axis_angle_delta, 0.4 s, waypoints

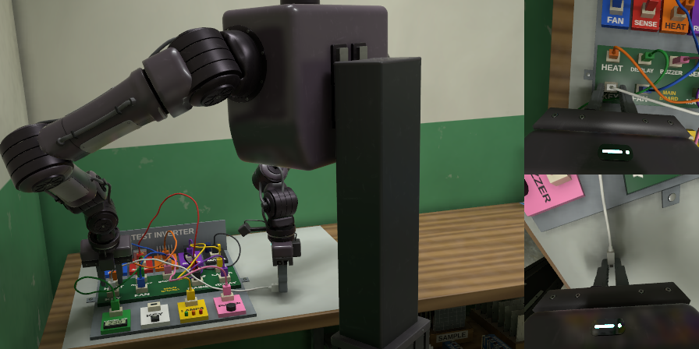R 238 -129 863, 1 0 -100, 68 -73 0, 11. L 533 152 902, 35 -25 -90, -59 -81 0, 28. Base. Camera -612 840 1442, 66 -71 -23, -74 -67 -5

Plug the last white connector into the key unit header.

right position: 2.2 0.6 7.0; rotation: 0.83 -0.48 0.30 19.6; gripper: 0.0
left position: -2.8 1.5 8.0; rotation: 0.29 -0.63 0.72 0.6; gripper: 3.6
base: 0.0 0.0 0.0
